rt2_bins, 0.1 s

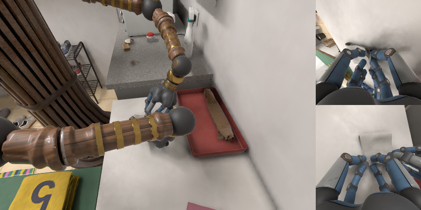R 655 -138 853, -50 23 -83, 53 84 -9, 25, tips 0 -22 179, 22 0 179, 0 22 179, -22 0 179. L 628 -42 852, -39 -37 -84, 32 80 -50, 24, tips 0 22 179, 22 0 179, 0 -22 179, -22 0 179. Base. Camera 834 -444 1419, -26 62 -74, 94 33 -5

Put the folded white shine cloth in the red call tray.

0 130 129 128 129 123 128 224 128 128 128 128 128 128 128 128 128 128 128 128 131 129 128 129 123 128 224 128 128 128 128 128 128 128 128 128 128 128 128 128 128 128
